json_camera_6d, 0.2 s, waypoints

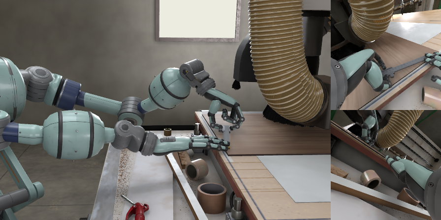R 83 161 996, 55 80 24, 84 -53 -13, 31, tips 55 104 74, 27 145 93, 7 155 100, -18 145 97. L 184 63 1110, 0 100 -8, -99 2 16, 10, tips 18 -29 107, 18 -63 109, 7 -45 62, -10 -43 55. Camera 439, 1 -97 -24
{"right": {"position": [0.083, 0.161, 0.996], "rotation": [-0.029, -0.272, 0.962, 0.837, -0.533, -0.125], "gripper": 0.031, "thumb": [0.055, 0.104, 0.074], "index": [0.027, 0.145, 0.093], "middle": [0.007, 0.155, 0.100], "ring": [-0.018, 0.145, 0.097]}, "left": {"position": [0.184, 0.063, 1.110], "rotation": [-0.160, -0.077, -0.984, -0.987, 0.015, 0.160], "gripper": 0.010, "thumb": [0.018, -0.029, 0.107], "index": [0.018, -0.063, 0.109], "middle": [0.007, -0.045, 0.062], "ring": [-0.010, -0.043, 0.055]}}

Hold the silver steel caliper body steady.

{"right": {"position": [0.081, 0.167, 0.996], "rotation": [-0.017, -0.278, 0.961, 0.852, -0.507, -0.131], "gripper": 0.016, "thumb": [0.055, 0.104, 0.074], "index": [0.026, 0.145, 0.094], "middle": [0.003, 0.141, 0.113], "ring": [-0.018, 0.145, 0.097]}, "left": {"position": [0.185, 0.063, 1.111], "rotation": [-0.157, -0.076, -0.985, -0.988, 0.016, 0.157], "gripper": 0.000, "thumb": [0.018, -0.044, 0.098], "index": [0.021, -0.046, 0.099], "middle": [0.007, -0.045, 0.063], "ring": [-0.010, -0.043, 0.055]}}
